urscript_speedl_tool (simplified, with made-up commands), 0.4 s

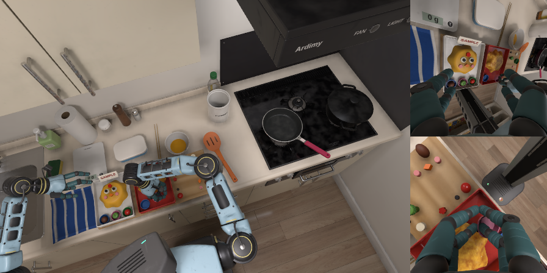R -259 1098 264, 32 94 -13, -39 1 -92, 0, tips 18 -5 131, 19 7 131, -19 6 131, -19 -8 131. L -561 951 267, 47 85 24, 75 -53 39, 86, tips 19 51 131, 19 -51 131, -19 -51 131, -19 51 131. Base. Camera 2061, -5 89 45, 100 5 0

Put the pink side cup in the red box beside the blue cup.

right: speedl(in_tool([-0.030, 0.008, 0.072, 0.00, 0.00, 0.00]), a=5)
right: rq_move(255)
right: set_thumb([0.000, 0.000, 0.000])
right: set_index([0.000, 0.000, 0.000])
right: set_middle([0.000, 0.000, 0.000])
right: set_ring([0.000, 0.000, 0.000])
left: speedl(in_tool([0.000, 0.001, 0.001, 0.00, 0.00, 0.00]), a=5)
left: rq_move(58)
left: set_thumb([0.000, 0.000, 0.000])
left: set_index([0.000, 0.000, 0.000])
left: set_middle([0.000, 0.000, 0.000])
left: set_ring([0.000, 0.000, 0.000])
set_base([0.000, 0.000, 0.000])
